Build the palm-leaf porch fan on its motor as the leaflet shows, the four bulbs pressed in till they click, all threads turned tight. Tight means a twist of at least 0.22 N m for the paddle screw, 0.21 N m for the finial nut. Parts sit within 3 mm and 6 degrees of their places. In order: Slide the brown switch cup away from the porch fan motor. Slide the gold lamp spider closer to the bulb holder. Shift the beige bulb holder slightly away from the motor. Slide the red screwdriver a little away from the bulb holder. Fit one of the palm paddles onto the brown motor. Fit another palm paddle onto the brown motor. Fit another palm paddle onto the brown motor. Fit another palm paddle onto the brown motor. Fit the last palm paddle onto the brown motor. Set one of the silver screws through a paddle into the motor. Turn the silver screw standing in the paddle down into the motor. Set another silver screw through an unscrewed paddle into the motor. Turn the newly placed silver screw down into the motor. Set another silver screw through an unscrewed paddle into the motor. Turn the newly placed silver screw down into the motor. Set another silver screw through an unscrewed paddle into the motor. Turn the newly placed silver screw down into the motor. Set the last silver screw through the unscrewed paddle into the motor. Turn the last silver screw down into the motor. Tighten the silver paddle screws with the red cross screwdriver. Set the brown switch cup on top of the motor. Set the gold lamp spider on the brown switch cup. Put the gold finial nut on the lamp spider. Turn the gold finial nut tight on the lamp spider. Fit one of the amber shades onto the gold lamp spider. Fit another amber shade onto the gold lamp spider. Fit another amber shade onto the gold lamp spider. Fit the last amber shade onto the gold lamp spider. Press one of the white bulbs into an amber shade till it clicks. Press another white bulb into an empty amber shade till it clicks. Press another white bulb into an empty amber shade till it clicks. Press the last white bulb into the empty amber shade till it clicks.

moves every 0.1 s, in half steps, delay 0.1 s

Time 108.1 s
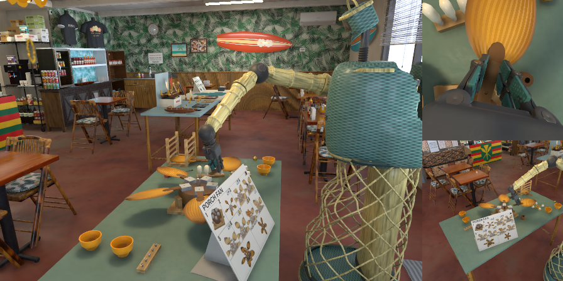C516 R505649642522591535585500448027e567530688

R499508499
hold
hold
R493500493
R487500485500498500500
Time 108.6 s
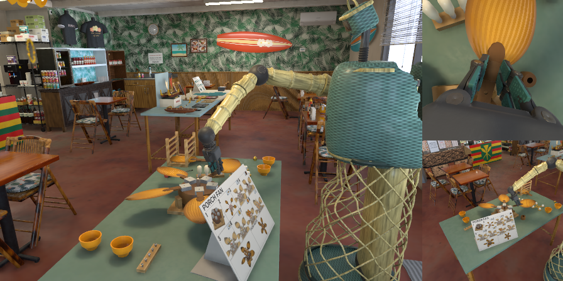C516 R504650641521591535585500448027e567532687

R487502482
R490500485
R495498490
R498498496
hold
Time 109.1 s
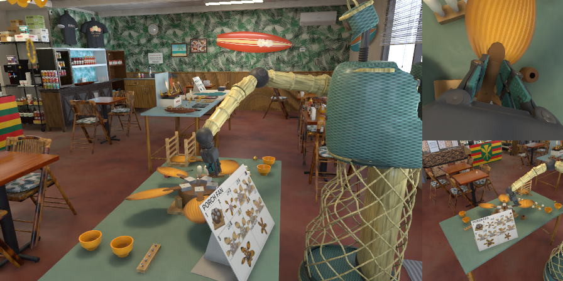C516 R502651638521591535586500449027e566534684

R500498500503500500500
hold
R498500496
R489500482e498524496
R479500467e497542486
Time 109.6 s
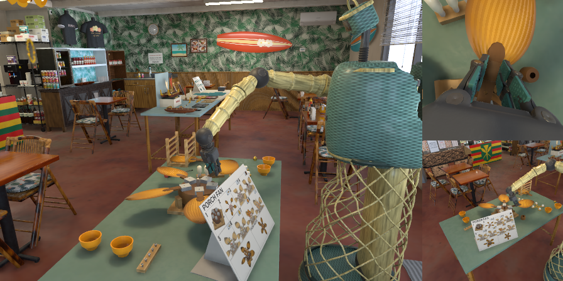C516 R501650636520591535586501449027e566536683

R479500464e498540476
R482500469
R487500479
R491500486
R496500493
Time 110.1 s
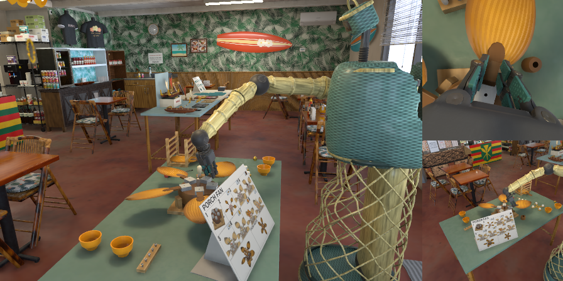C516 R497651629521591535586500449027e566544677

hold
hold
R499500499499500501523
hold
hold
